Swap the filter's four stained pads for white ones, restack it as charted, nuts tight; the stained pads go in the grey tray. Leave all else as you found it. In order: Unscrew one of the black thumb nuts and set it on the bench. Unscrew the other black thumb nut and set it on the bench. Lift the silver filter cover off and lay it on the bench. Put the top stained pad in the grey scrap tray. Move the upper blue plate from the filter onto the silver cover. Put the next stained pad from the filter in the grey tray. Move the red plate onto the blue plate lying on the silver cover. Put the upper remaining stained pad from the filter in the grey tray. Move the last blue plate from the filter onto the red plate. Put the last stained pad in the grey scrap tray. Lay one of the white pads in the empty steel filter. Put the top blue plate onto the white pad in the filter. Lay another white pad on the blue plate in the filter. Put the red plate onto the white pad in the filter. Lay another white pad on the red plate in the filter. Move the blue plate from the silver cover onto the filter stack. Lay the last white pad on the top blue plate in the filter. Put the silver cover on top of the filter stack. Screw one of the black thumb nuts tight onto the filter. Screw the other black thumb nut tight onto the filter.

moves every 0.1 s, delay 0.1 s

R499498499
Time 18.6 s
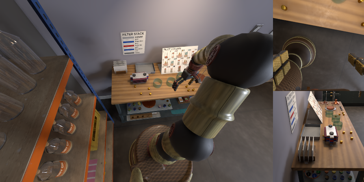C556 R592661367500600500594500534132e554534287

B502501500
B508502500
B517504500
B525506500
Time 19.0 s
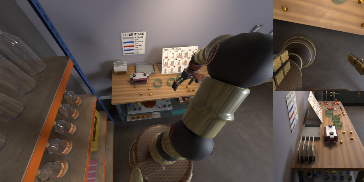C556 R591661368500600501594500534132e553534289

B531507500
B536508500
B539509500
B541510500
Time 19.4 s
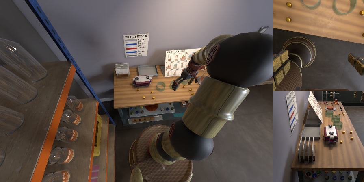C556 R591661367500600500594500534132e554534288

B541510500
B540509500
B536508501
B531507501
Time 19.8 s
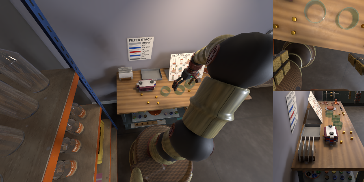C556 R592661367500600500594500534132e555533287

B524506500
B516504500
B508502500
hold
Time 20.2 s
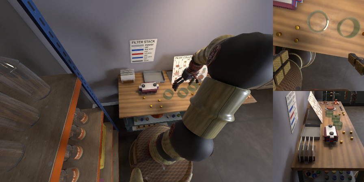C556 R592661366500600500594500534132e555533286

hold
hold
hold
R498499500
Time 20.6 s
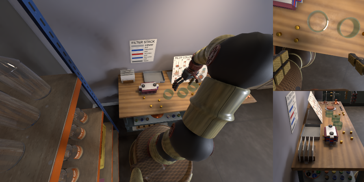C556 R592661367500600500594500534132e554534288

hold
hold
R500498498
hold
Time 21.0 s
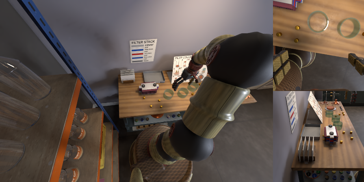C556 R592661367500600500594500534132e554534287

R499498499500500500497
R495500500500503500500
R490501503500506500491
R484503506500511500500
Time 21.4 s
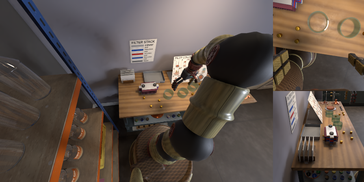C556 R590662368500600500596500529128e554534288

R479505508500515500489
R475506509500517500500
R474506510501518500491
R474506511501518500500
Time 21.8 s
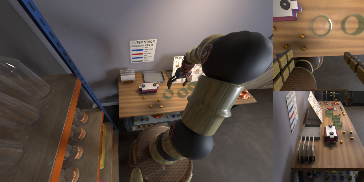C556 R580665372501600500600499505114e552535291

R473507510500518500491
R473507511500518500500
R473507511500518501490
R474506510501519501500
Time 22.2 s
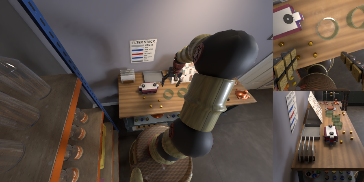C556 R568668378501600499597499477102e549536295

R474506510501519500490
R473506511501518500500
R473506511501518501491
R474507511500518501500
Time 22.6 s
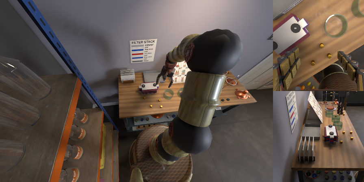C556 R557672383501600500587499450089e546538300

R474507511500518501491
R474506511501519500500
R473506510501519500491
R473506510500518500500
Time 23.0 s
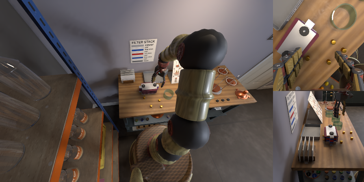C556 R545676388501600500569499428077e542540305

R474506511500518501491
R474507512501519501500
R474507512501519500491
R474507511501518500500
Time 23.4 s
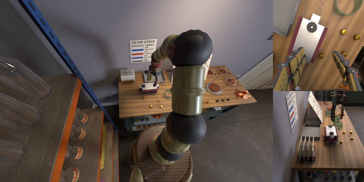C556 R534679393501600500546499411065e538544311

R474506511501518501492
R475506510500518501500
R477505509500516500495
R482504507501513500500
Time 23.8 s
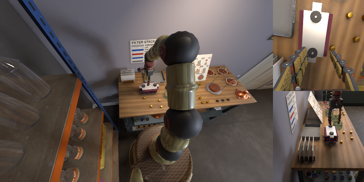C556 R523683398501600499521499402054e533547316

R487502505501510501500
R493501502
R498499500500502500500
hold
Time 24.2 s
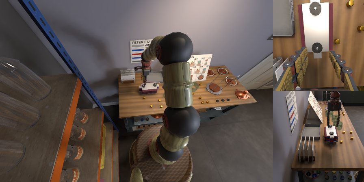C556 R519684400501600500512500401054e532548318

hold
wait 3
R501497499
hold
hold
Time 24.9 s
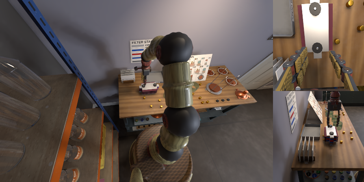C556 R519683400501600500512500401054e532548318

hold
R500507499501500501497
R499515500
R499522500500499500500
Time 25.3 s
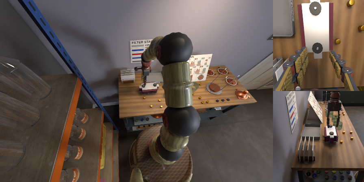C556 R519687400500600500512500401054e532550320

R498524501500499500495
R499523500500500500500
R500518500
R500515499
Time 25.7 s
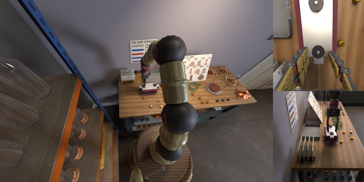C556 R519697400500600500512500401049e531555325

R500512498
R500507498
hold
hold
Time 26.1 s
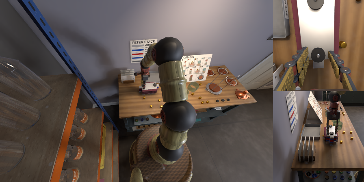C556 R518701400500600500512500401049e530556326

R501498499500500500478
hold
hold
hold
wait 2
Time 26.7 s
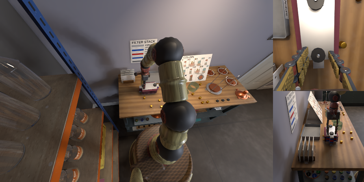C556 R518701400500600500512500401045e530556326

hold
hold
hold
R500499499500500500492
